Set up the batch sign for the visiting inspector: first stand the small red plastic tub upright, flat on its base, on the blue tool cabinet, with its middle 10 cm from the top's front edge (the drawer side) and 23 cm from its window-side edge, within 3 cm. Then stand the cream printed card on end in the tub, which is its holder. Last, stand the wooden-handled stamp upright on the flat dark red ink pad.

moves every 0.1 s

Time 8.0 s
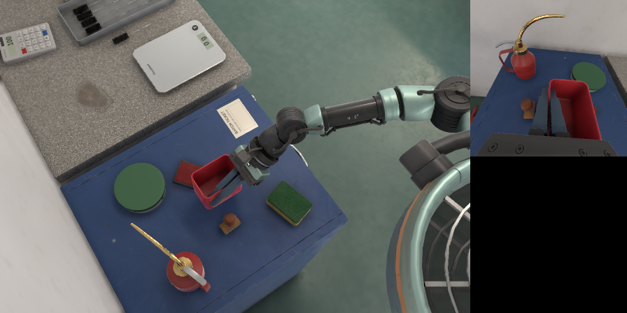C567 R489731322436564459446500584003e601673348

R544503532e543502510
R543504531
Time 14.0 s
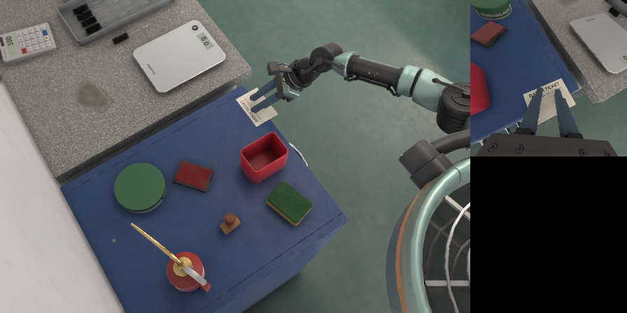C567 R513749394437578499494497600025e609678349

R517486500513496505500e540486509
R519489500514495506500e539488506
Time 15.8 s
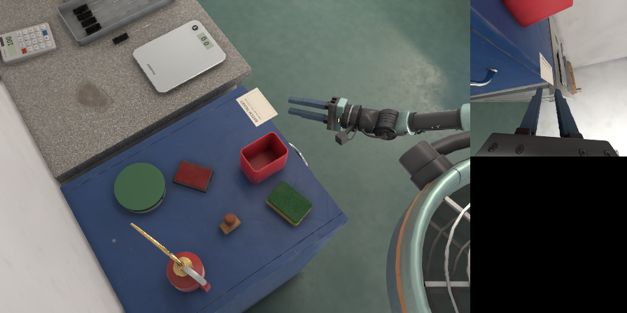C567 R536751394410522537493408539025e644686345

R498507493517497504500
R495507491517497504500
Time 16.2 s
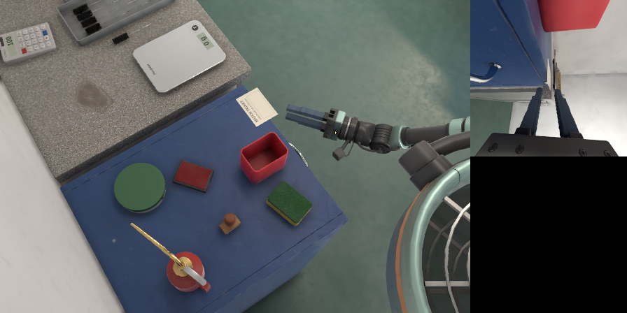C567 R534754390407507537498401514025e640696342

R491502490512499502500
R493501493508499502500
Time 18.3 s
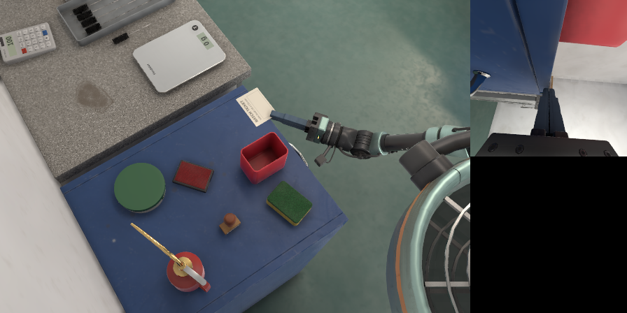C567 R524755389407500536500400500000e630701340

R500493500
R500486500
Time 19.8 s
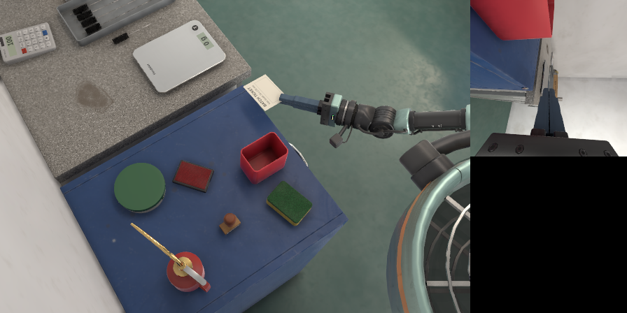C567 R530733390408517535489402519000e647686344

R520474503484499491500
R518474501484500490500
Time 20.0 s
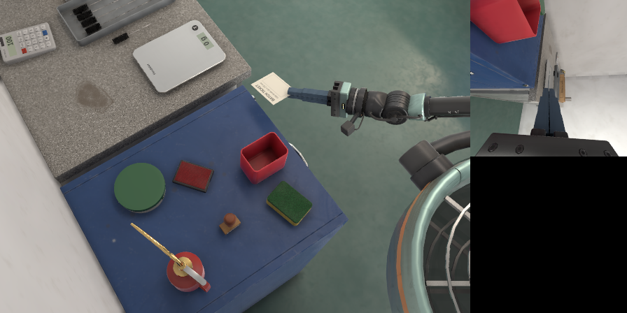C567 R534728390409528531482407531000e652676345

R515473499485500490500
R511471495485500490500
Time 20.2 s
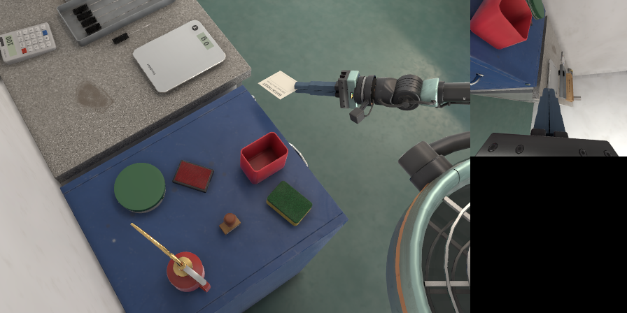C567 R537722390412539528475412541000e656667345

R508468492484500491500
R505466489484499491500
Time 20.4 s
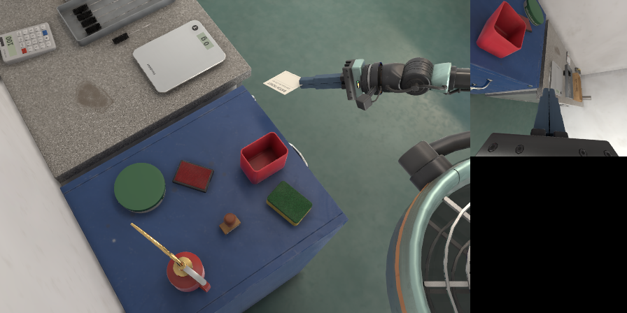C567 R539714388415548522469420552000e658661344

R502466487485499490500
R499468484485499490500
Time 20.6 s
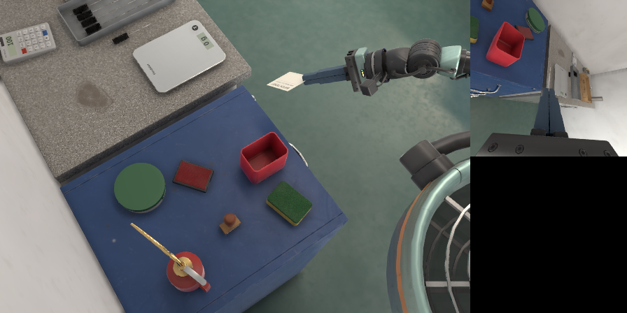C567 R539707385419556516462429560000e658655344

R496472481485500490500
R494478479485500490500
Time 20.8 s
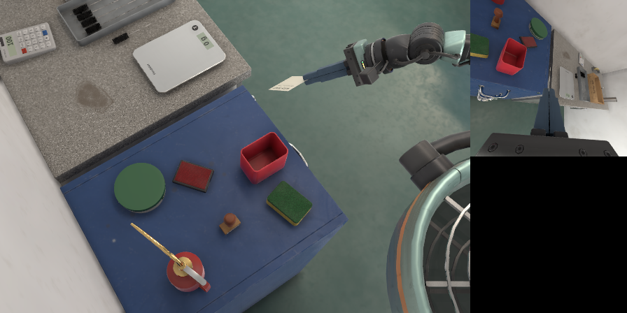C567 R538701380424564509458440568000e656648344

R491483477484499490500
R488491475484500490500
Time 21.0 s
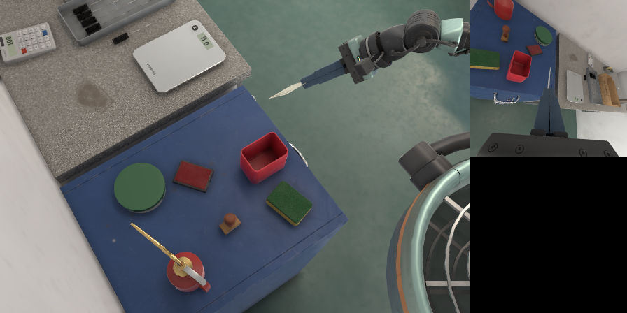C567 R536697375429570500453452574000e652643345

R486498473485500490500
R484505470485500490500
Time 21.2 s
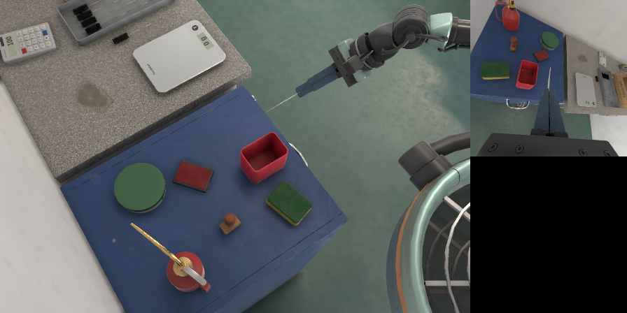C567 R533698369434575492450465579000e646640347

R482511468485500490500
R481516467485500490500
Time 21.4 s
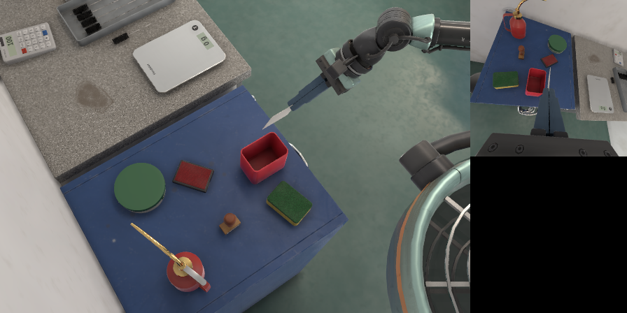C567 R529700361440578483448479583000e639640348

R481517469486500490500e466500505
R485514475489500492500e471503504
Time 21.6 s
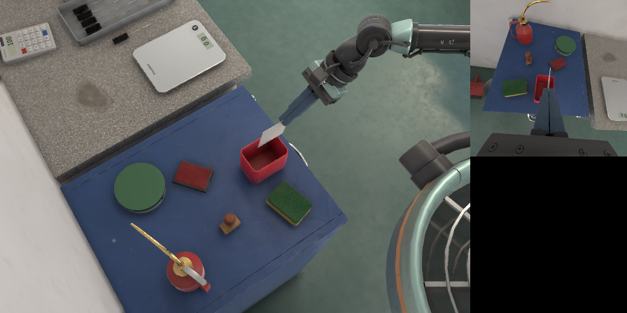C567 R524704355446580474447491584000e632640350

R490509483493500495500e482503502
R495505491496500498500e491502501
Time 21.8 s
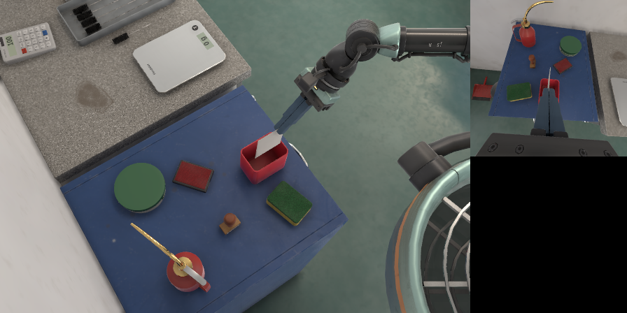C567 R523706351449581471447497585000e627641350

Re498503501
hold
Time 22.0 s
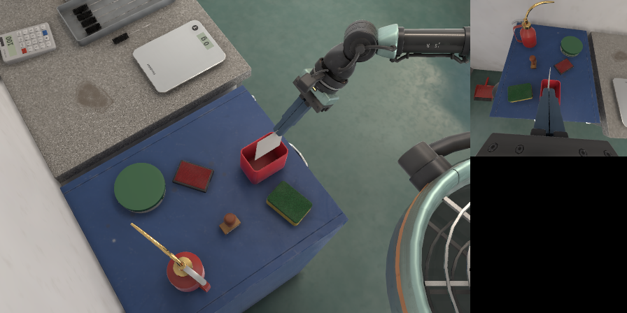C567 R522706351449581470447497584000e627641350

hold
R500508500
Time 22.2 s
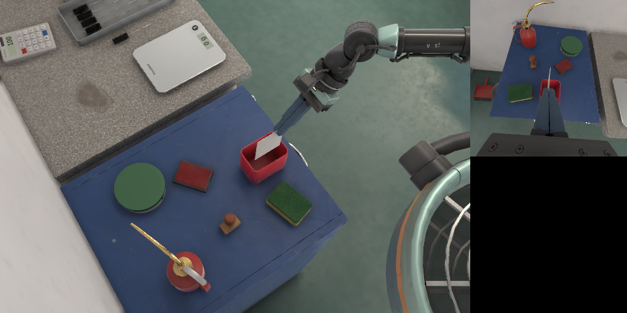C567 R522706351449581470447497584000e627642350

R500518500
R500526500
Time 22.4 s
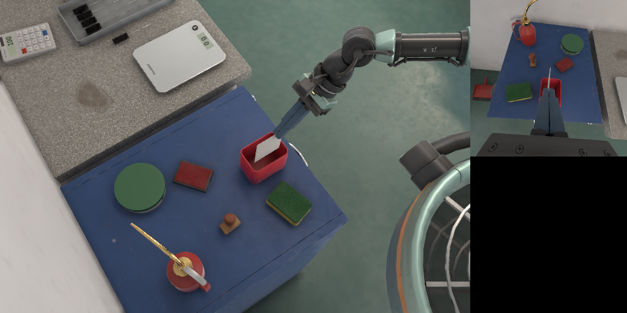C567 R523711351449581470447497584000e626643351

R500531500
R499532500
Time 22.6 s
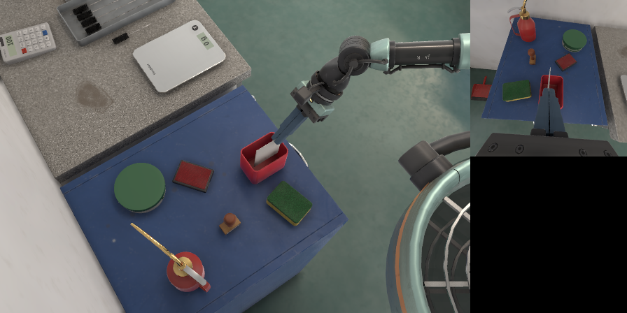C567 R522718351449581470446497584000e626647352

R499532500
R500527500
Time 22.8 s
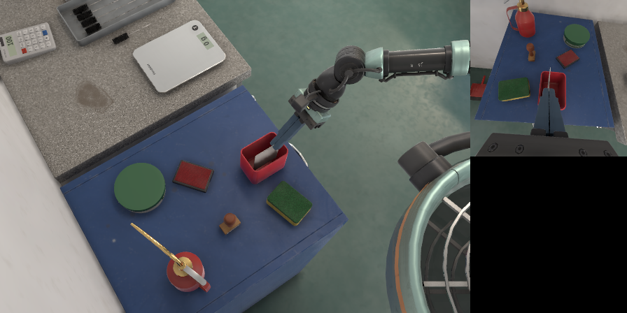C567 R522725351449581470446497584000e625651352

R500521500
R500515500
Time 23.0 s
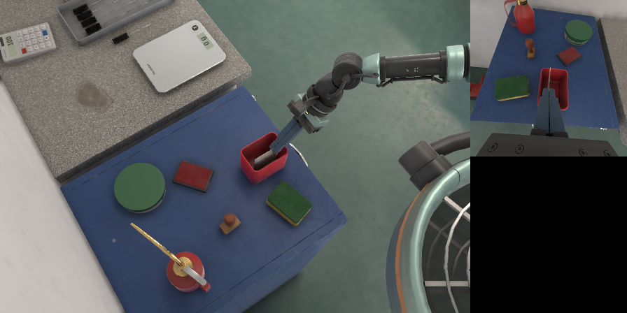C567 R522730351449581470446497584000e624654353

R500511500
hold
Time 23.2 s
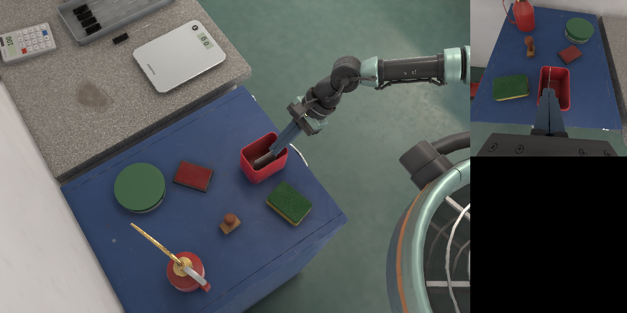C567 R522732351449581470446497584000e624656353

hold
hold
R501500500500500500510
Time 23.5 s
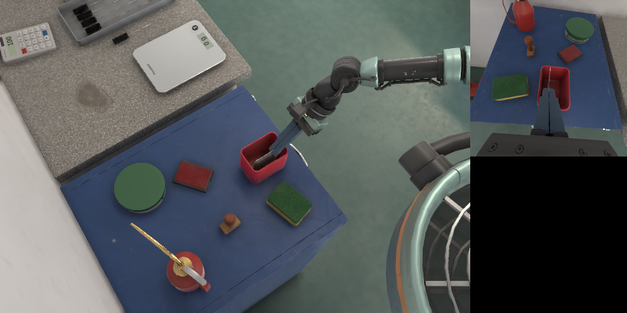C567 R522731351449581470447497584000e624656353

R500500500500500500507
hold
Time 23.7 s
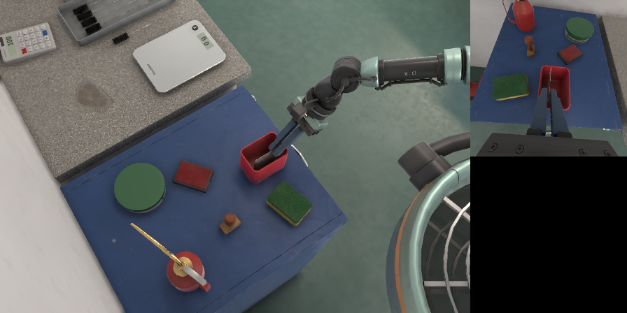C567 R522731351449581470447497584009e624656353

R500500500
R501497501
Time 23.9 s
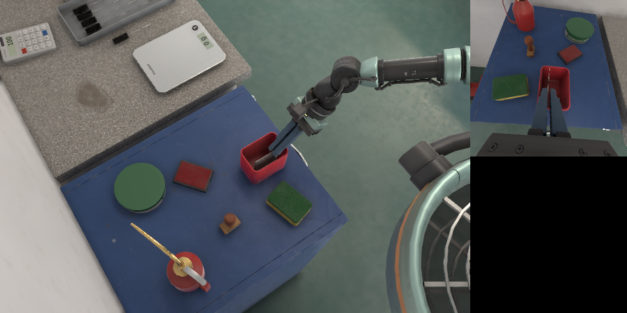C567 R522731351449581470447497584004e624656353

R503490502
R504479499
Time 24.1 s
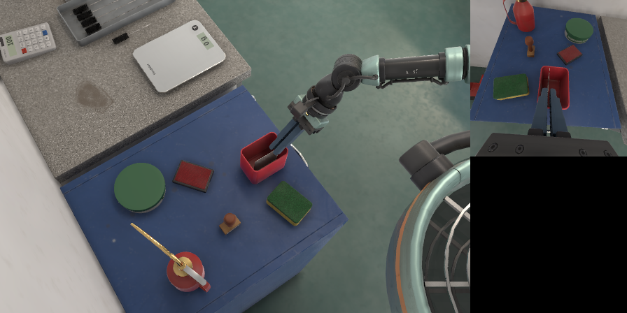C567 R523730352449581470447497584004e625655353

R502468494e507477497
R496464485499502501500e504473496
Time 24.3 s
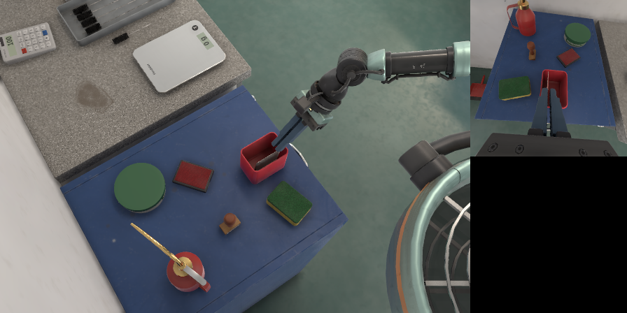C567 R523723350449581471447497585004e626650352

R486465473498503503500e500473495
R479475463497504504507e492477495
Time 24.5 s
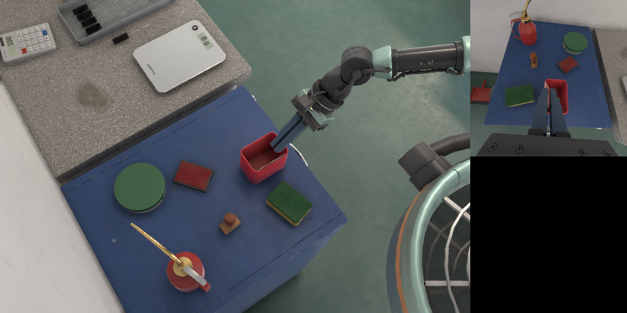C567 R521715345446579471449497586004e626644351

R476489456497505504500e486483496
R477506455496506504525e482489497
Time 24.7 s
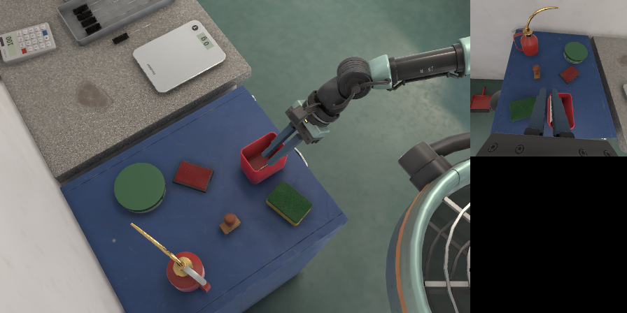C567 R515712335443577471452497588011e623640350

R480522460496506504500
R482534467497505504520
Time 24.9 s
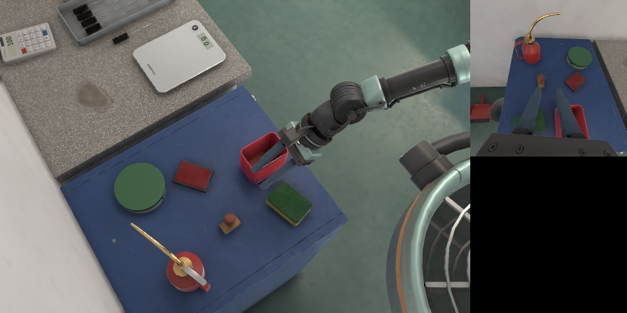C567 R511717326439574472457499590029e618638349

R485541473497504504500
R487538479498503503507
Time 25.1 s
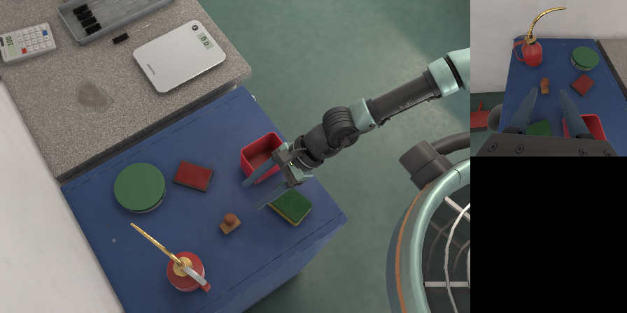C567 R507726320436572472459500591045e610639349

R487527487499502501500
R490515494
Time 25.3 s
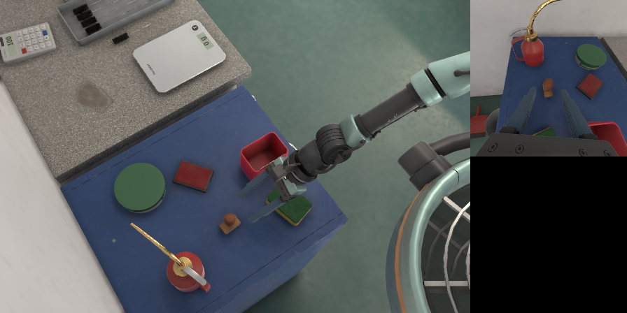C567 R504732317435571472461500592050e603640347

R496506498
hold
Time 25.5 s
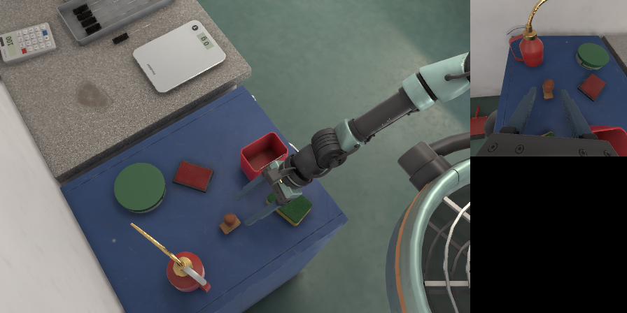C567 R503734316435571472461500592050e601641347

hold
R494506498
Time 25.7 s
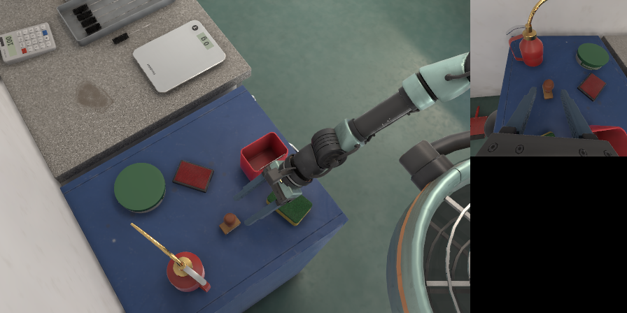C567 R503734316435571472461500592050e601641347

R488512495
R484517493
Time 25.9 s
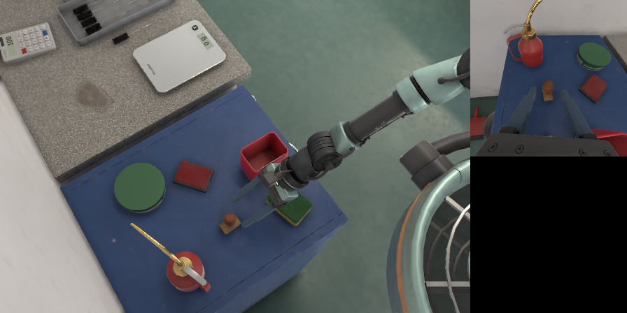C567 R501736315435571472461500592050e598642346

R482519492500500500492
R485517493
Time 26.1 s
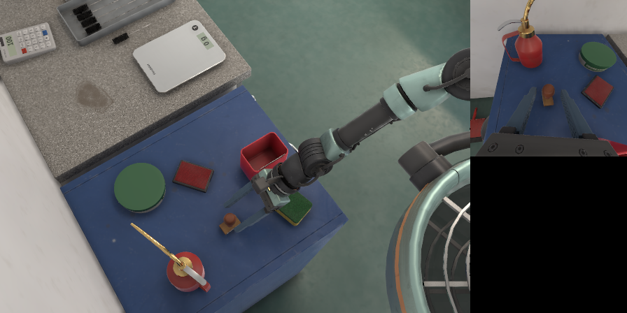C567 R497741313435571472461500592046e593646345

R489512496
R495506498
